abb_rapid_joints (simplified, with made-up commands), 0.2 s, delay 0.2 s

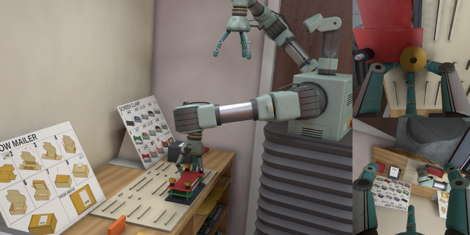R joints 132 9 -80 78 -108 145 113, 382 1 512, 0 0 -100, 0 100 0, 142, tips 0 -82 147, 71 41 147, -71 41 147. L joints 77 34 -95 106 -139 107 81, 458 175 27, -2 12 -99, 74 67 6, 35, tips 0 26 147, 22 -13 147, -22 -13 146. Torso joints 411. Base. Camera -282 1517 577, 51 -84 -20, -85 -53 6
T_ROB_R: MoveAbsJ [131.5,9.0,-80.2,77.9,-108.1,144.7,112.9], v10, fine, tool0;
T_ROB_R: g_MoveTo 142.1;
T_ROB_R: Set_thumb [0.0,-81.8,146.7];
T_ROB_R: Set_index [70.7,40.8,146.7];
T_ROB_R: Set_middle [-70.7,40.8,146.7];
T_ROB_L: MoveAbsJ [77.1,34.4,-94.7,105.8,-138.9,107.2,81.3], v10, fine, tool0;
T_ROB_L: g_MoveTo 35.4;
T_ROB_L: Set_thumb [0.0,26.2,146.9];
T_ROB_L: Set_index [21.7,-13.5,146.6];
T_ROB_L: Set_middle [-21.9,-12.8,146.1];
Set_torso [411.3];
Set_base [0.0,0.0,0.0];

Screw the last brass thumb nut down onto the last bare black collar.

T_ROB_L: MoveAbsJ [77.1,34.5,-94.7,105.8,-138.9,107.1,81.3], v10, fine, tool0;
T_ROB_L: g_MoveTo 22.9;
T_ROB_L: Set_thumb [0.0,17.8,147.0];
T_ROB_L: Set_index [16.6,-9.3,146.7];
T_ROB_L: Set_middle [-16.6,-9.8,146.6];
Set_base [-0.1,0.0,0.0];
